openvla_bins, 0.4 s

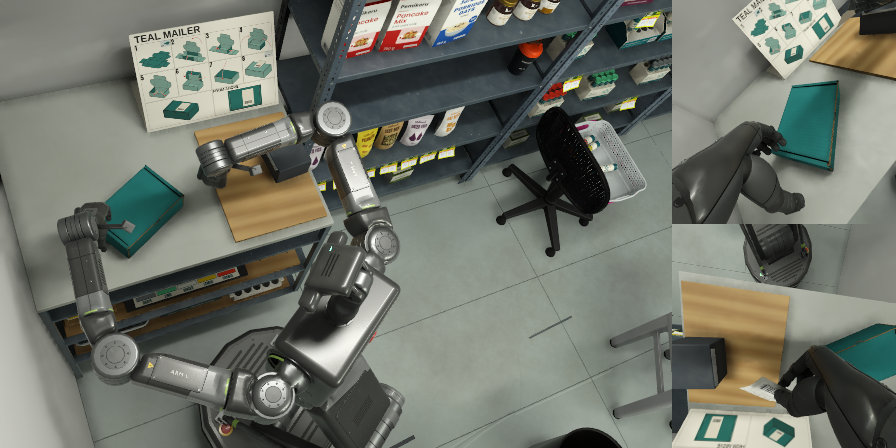R -299 -167 1775, 0 -52 85, -27 82 50, 0, tips 15 41 124, 17 52 125, 6 45 63, -10 43 56, -22 41 51. L -586 21 1676, -11 51 85, 11 86 -50, 73, tips 15 -3 124, 21 -91 125, 4 -91 126, -13 -91 122, -27 -91 108. Base. Camera 2620, 22 -41 -88

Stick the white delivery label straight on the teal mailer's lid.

96 148 112 142 103 78 0 128 128 128 128 128 128 128 128 128 128 128 128 128 128 128 123 124 130 128 121 150 194 128 128 128 128 128 128 128 128 128 128 128 128 128 128 128 128 128 128
